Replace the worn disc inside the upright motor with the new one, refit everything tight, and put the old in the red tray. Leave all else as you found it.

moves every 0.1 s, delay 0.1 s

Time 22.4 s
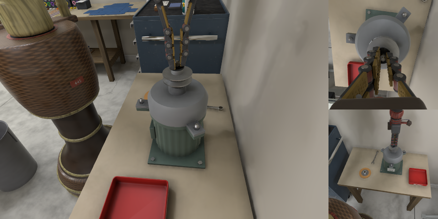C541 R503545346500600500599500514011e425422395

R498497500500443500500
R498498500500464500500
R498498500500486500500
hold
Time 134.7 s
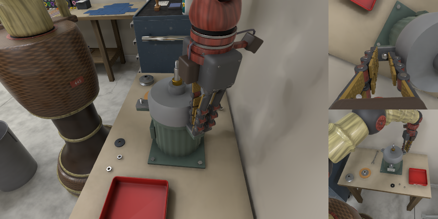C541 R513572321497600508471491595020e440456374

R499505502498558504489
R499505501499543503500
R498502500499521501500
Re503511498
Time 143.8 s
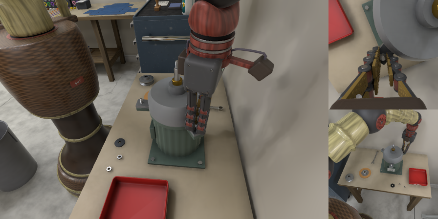C541 R513573322496600509539493592012e441455374

R499498499506443495500
R499498500504442492500
R499498500504442492500
R499498500503442492500
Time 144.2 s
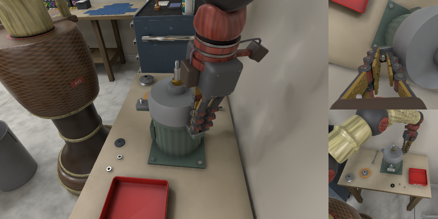C541 R513573322494599513460486591012e442459372

R499498500501443492500
R499498500500443492500
R499499500499442492500
R499499500498452494510
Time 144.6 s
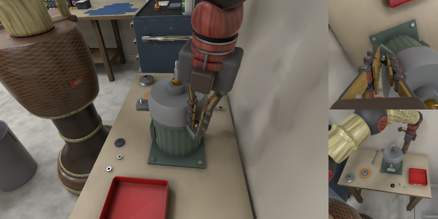C541 R513573322495599511405492531012e442457373

R499499500499474496508
hold
hold
hold
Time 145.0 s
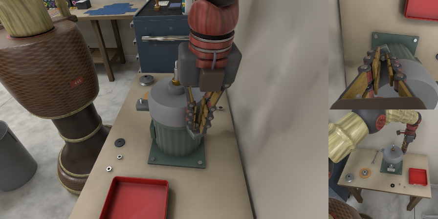C541 R513573322497600508400497498014e441455374

hold
R498496501499511501500
R499492500499532502500
R499491499498550503500
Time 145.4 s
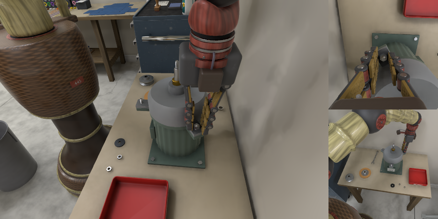C541 R513573322496600508401496510020e441455374

R499494498498557504500
R499498499499558505500
R500499499499558505500
R499498500498558504500
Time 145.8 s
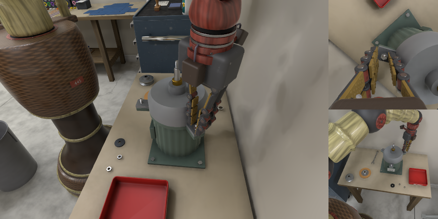C541 R513571321496600508439491579020e441454374

R498498502498558504500
R497499503498558504500
R498503502498558504500
R499505502498547504489
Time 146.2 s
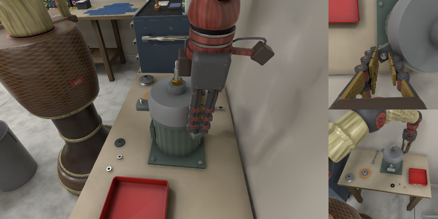C541 R513572322497600508518493598020e440454374

R499504501499525502500
Re502515498
hold
R498497501500500500500
